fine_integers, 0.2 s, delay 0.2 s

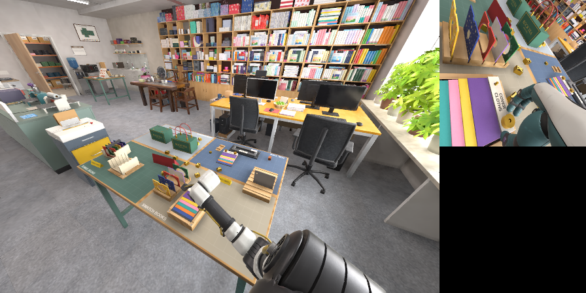R 482 -386 78, 0 -1 -100, 87 -48 0, 32, tips 15 23 124, 24 70 125, 6 71 125, -10 41 61, -22 40 56. Base. Head -46 32. Camera 55 -68 712, 59 -60 -54, -72 -70 0
48195,-38647,7798,27020,15917,-133,3249,1479,2276,12420,2361,6995,12485,625,7056,12484,-1001,4126,6113,-2181,4022,5567,0,0,0,-7985,5640

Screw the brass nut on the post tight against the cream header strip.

48129,-38563,7856,17853,25870,5,3311,1506,2205,12421,2404,6985,12478,648,7069,12479,-991,3944,6585,-2143,3938,5952,-2,6,2,-7959,5642
